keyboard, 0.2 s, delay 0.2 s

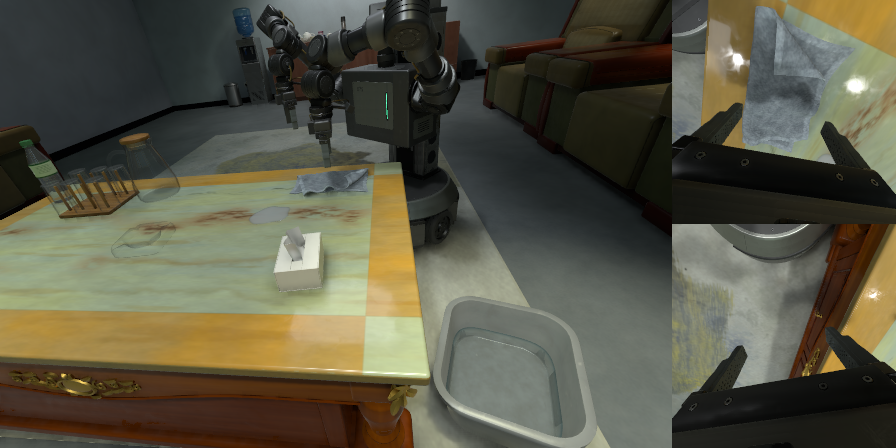R -213 280 1249, -1 100 0, 33 0 -94, 110. L -66 321 919, 0 100 0, 0 0 -100, 110. Camera 875, -6 53 85, 99 12 0

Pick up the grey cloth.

L> f25 s1 j4 x36
